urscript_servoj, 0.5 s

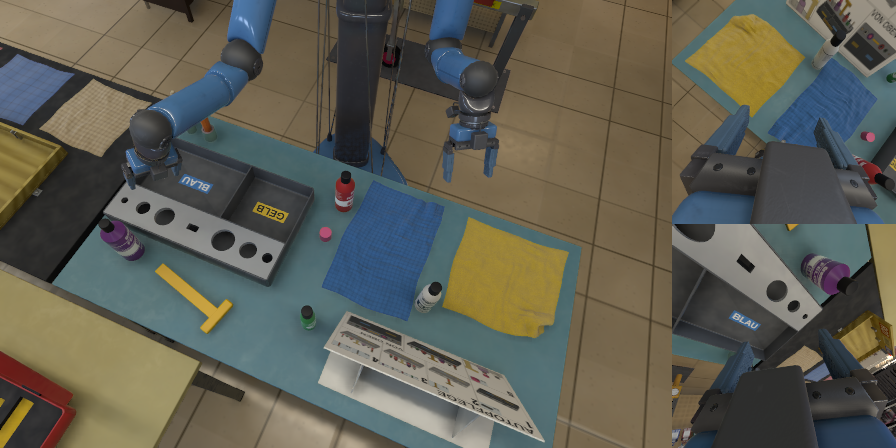R joints 24 35 75 -23 -107 -65, 554 -519 1078, -13 -36 -92, 56 -80 23, 94. L joints 2 2 124 -4 -94 7, 525 249 1087, 53 9 -84, 18 -98 1, 94. Torso joints 818. Base. Camera 1097 -80 1911, -46 1 -89, -2 100 2
servoj([0.4185, 0.6178, 1.3104, -0.4085, -1.8712, -1.1278]) # right
rq_move(0) # right
servoj([0.0384, 0.0322, 2.1617, -0.0715, -1.6331, 0.1183]) # left
rq_move(0) # left
set_torso([0.818])
set_base([0.000, 0.000, 0.0000])

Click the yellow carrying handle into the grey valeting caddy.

servoj([0.4182, 0.6191, 1.3073, -0.4086, -1.8705, -1.1270]) # right
servoj([0.0383, 0.0333, 2.1600, -0.0716, -1.6332, 0.1185]) # left
set_base([0.072, -0.008, 0.0116])
